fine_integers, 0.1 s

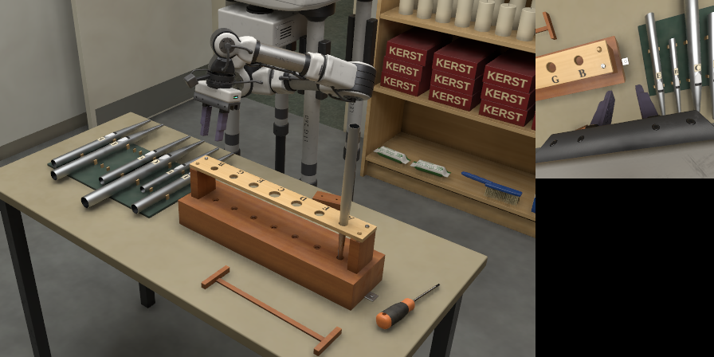R 538 144 196, 26 1 -97, 0 -100 -1, 38. Base. Camera 1604 1139 933, -68 -52 -51, -62 79 1
53814,14357,19631,-31083,-47,-4067,3777,0,0,0

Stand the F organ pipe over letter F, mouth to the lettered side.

53942,7610,18465,-31412,-61,-1624,3777,-1,19,1
